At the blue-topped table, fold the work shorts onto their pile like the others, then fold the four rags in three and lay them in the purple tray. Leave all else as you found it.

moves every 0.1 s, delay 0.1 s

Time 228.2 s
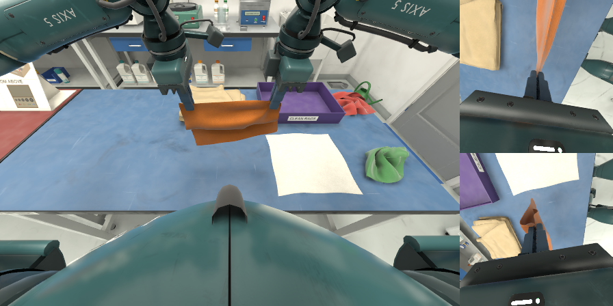C552 R528557335495599515500515401004e598518300 L474559335505599515501515401002e402523302 E500552

B508471501
B508468501
B509466500
B510464500
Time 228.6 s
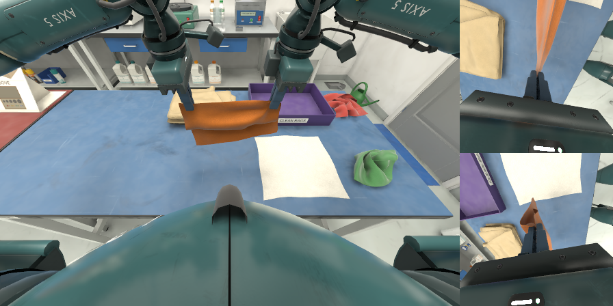C552 R528557335495599515500515401004e597518300 L474559335505599515501515401002e401523302 E500552

B510463501
B510462501
B510461501
B511460501
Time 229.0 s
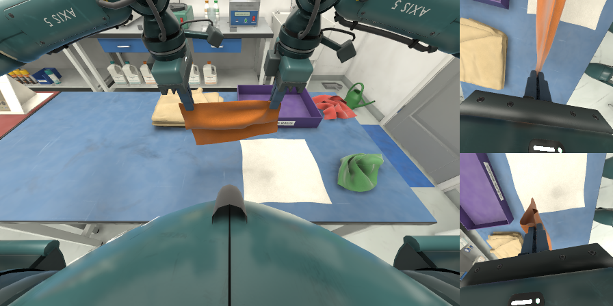C552 R528557335495599515500515401004e597518300 L474559335505599515501515401002e401523302 E500552

B511460501
B511461500
B511461500
B510462501
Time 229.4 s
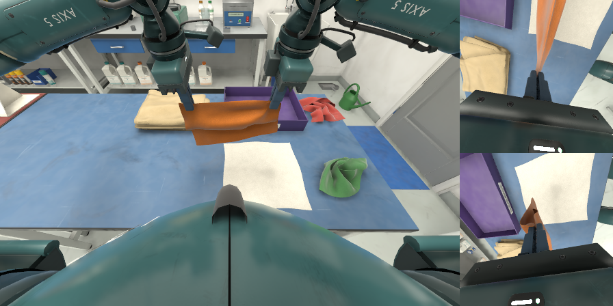C552 R528557335495599515500515401004e597518300 L474559335505599515501515401002e401523302 E500552

B510463501
B509465501
B509466500
B509468500
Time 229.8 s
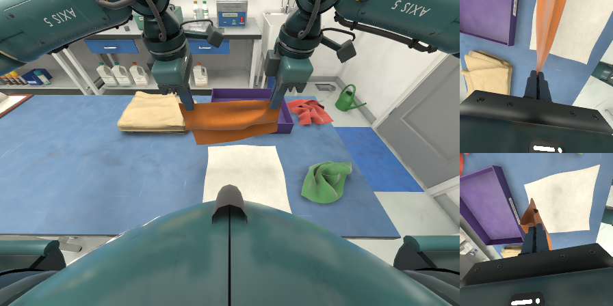C552 R528557335495599515500515401004e597518300 L474559335505599515501515401002e401523302 E500552

B508471500
B507474501
B506477501
B505480501
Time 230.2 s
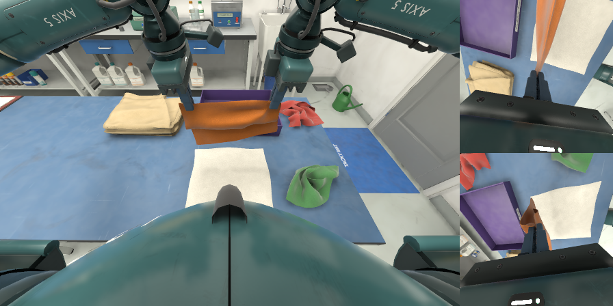C552 R528557335495599515500515401004e598518300 L474559335505599515501515401002e402523302 E500552

B505483500
B504486500
B503490500
B501494500
